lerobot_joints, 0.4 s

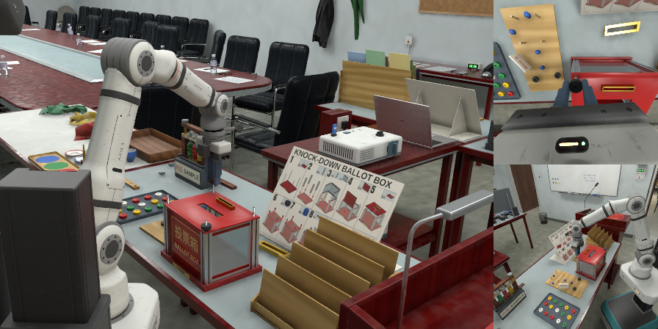R joints 28 17 104 0 60 19, 490 -229 210, 0 0 -100, -74 -68 0, 24. Torso joints 447. Base. Camera -964 -350 755, 95 1 -32, 2 -100 2
{"j1.pos": 28.1, "j2.pos": 16.6, "j3.pos": 104.1, "j4.pos": 0.1, "j5.pos": 59.6, "j6.pos": 19.2, "grip.pos": 22, "t1.pos": 446.9, "forward.pos": 0.0, "left.pos": 0.0, "turn_left.pos": 0.0}

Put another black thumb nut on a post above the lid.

{"j1.pos": 28.1, "j2.pos": 17.1, "j3.pos": 104.7, "j4.pos": 0.1, "j5.pos": 58.4, "j6.pos": 19.3, "grip.pos": 0, "t1.pos": 446.9, "forward.pos": 0.1, "left.pos": 0.0, "turn_left.pos": 0.0}
